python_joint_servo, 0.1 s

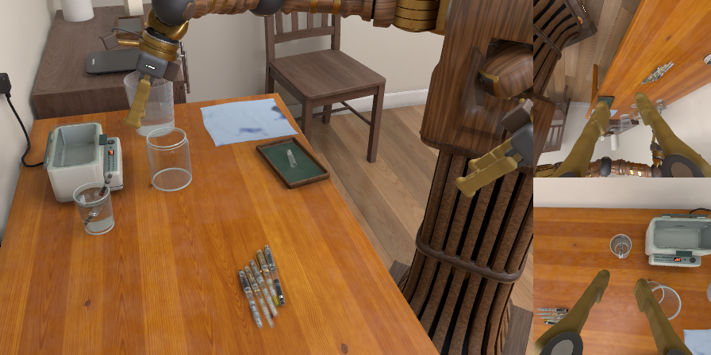R joints 92 72 100 78 -109 -80 -117, 537 -588 231, 37 -24 -90, -81 -57 -17, 40. L joints 123 24 59 96 -34 -46 -50, 461 -8 257, -6 -56 -82, 100 -10 -1, 40. Torso joints 341. Camera 1113 33 666, -70 -42 -58, -51 86 0
right.servo_j([1.601, 1.259, 1.744, 1.360, -1.894, -1.399, -2.049])
right.gripper.move(0.040)
left.servo_j([2.148, 0.412, 1.022, 1.680, -0.589, -0.810, -0.878])
left.gripper.move(0.040)
torso.move(0.341)

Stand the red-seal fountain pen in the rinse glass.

finish()
